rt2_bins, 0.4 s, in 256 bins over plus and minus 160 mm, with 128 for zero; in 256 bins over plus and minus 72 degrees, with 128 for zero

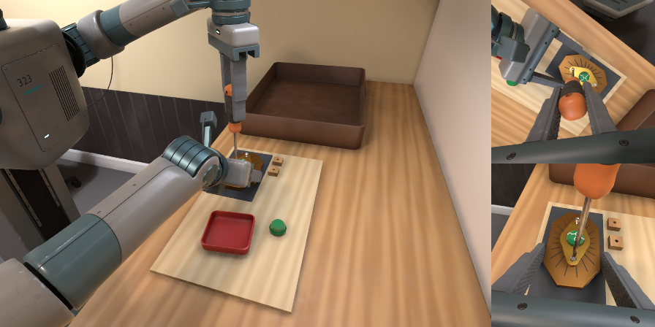R 583 -67 829, 16 76 -63, 98 -20 0, 88. L 584 -71 993, 0 0 -100, -51 86 0, 33. Base. Camera 674 -622 1256, -10 81 -58, 99 11 -2

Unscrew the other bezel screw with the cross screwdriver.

0 128 128 128 128 128 128 100 128 127 125 128 128 55 255 128 128 128
